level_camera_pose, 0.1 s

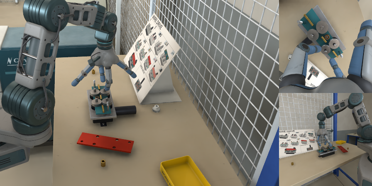R -103 655 1073, 0 100 0, -34 0 94, 43, tips 0 -31 158, 124 0 138, 0 31 157, -124 0 138. Base. Camera 773, 3 54 84, 100 -6 0
R474664518500600500466500594043t500500500i500500500m500500500r500500500 B500500500

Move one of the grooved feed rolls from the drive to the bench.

R474670518500600500466500594043
